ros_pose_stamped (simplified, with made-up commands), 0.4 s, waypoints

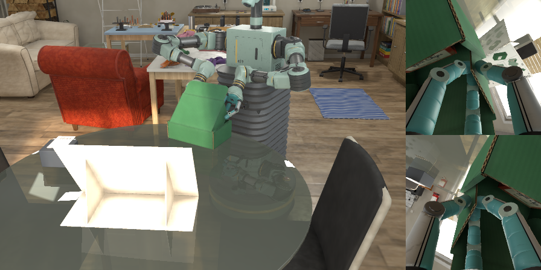R 542 -93 117, 79 2 -61, 1 100 4, 3, tips 0 -12 147, 7 4 147, -6 5 147. L 535 123 116, 79 4 -61, -8 100 -3, 0, tips 0 11 147, 6 -3 146, -4 -4 145. Base. Camera 1921 981 762, -74 -53 -41, -57 82 -2
right_pose: {position: {x: 0.5425, y: -0.0929, z: 0.1167}, orientation: {x: 0.010, y: 0.898, z: 0.015, w: 0.440}}
right_gripper: {position: 0.0027}
right_thumb: {thumb_x: 0.0000, thumb_y: -0.0116, thumb_z: 0.1474}
right_index: {index_x: 0.0070, index_y: 0.0044, index_z: 0.1466}
right_middle: {middle_x: -0.0061, middle_y: 0.0054, middle_z: 0.1466}
left_pose: {position: {x: 0.5353, y: 0.1230, z: 0.1156}, orientation: {x: -0.044, y: 0.897, z: 0.003, w: 0.439}}
left_gripper: {position: 0.0000}
left_thumb: {thumb_x: 0.0000, thumb_y: 0.0105, thumb_z: 0.1466}
left_index: {index_x: 0.0062, index_y: -0.0028, index_z: 0.1463}
left_middle: {middle_x: -0.0044, middle_y: -0.0038, middle_z: 0.1454}
base: {forward: 0.0000, left: 0.0000, turn_left: 0.000}

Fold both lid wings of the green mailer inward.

right_pose: {position: {x: 0.5299, y: -0.0929, z: 0.1238}, orientation: {x: 0.005, y: 0.903, z: 0.015, w: 0.430}}
right_gripper: {position: 0.0296}
right_thumb: {thumb_x: 0.0000, thumb_y: -0.0298, thumb_z: 0.1463}
right_index: {index_x: 0.0222, index_y: 0.0128, index_z: 0.1461}
right_middle: {middle_x: -0.0223, middle_y: 0.0128, middle_z: 0.1461}
left_pose: {position: {x: 0.5358, y: 0.1226, z: 0.1153}, orientation: {x: -0.044, y: 0.898, z: 0.002, w: 0.438}}
left_gripper: {position: 0.0009}
left_thumb: {thumb_x: 0.0000, thumb_y: -0.0027, thumb_z: 0.1391}
left_index: {index_x: -0.0103, index_y: 0.0058, index_z: 0.1349}
left_middle: {middle_x: 0.0099, middle_y: 0.0052, middle_z: 0.1352}
base: {forward: 0.0001, left: 0.0002, turn_left: 0.000}
